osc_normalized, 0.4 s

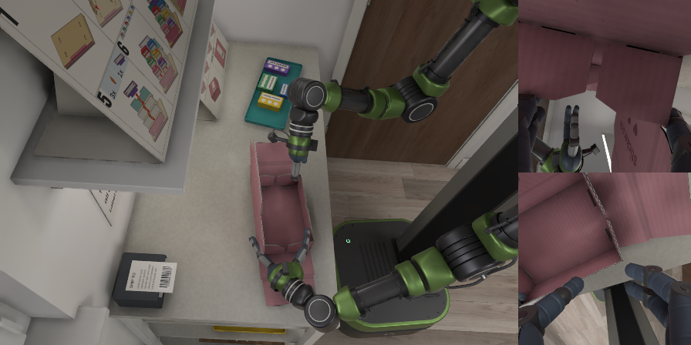R 494 -78 949, -13 -2 -99, -32 -95 6, 46, tips 0 -32 146, 12 31 147, -12 31 147. L 558 101 872, -2 -97 -24, 99 1 -12, 126, tips 0 75 146, 12 -74 147, -12 -74 146. Base. Camera 712 508 1823, -10 -55 -83, -99 8 7

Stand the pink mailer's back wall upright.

[0.164, -0.451, 0.136, 0.330, -0.166, 0.199, 0.41, 0.000, 0.032, -0.009, 0.000, -0.031, -0.006, 0.000, -0.034, -0.006, -0.001, -0.002, 0.001, 0.000, 0.000, 0.000, -0.86, 0.000, 0.000, 0.000, 0.000, 0.000, 0.000, 0.000, 0.000, 0.000, 0.000, 0.000, 0.000]
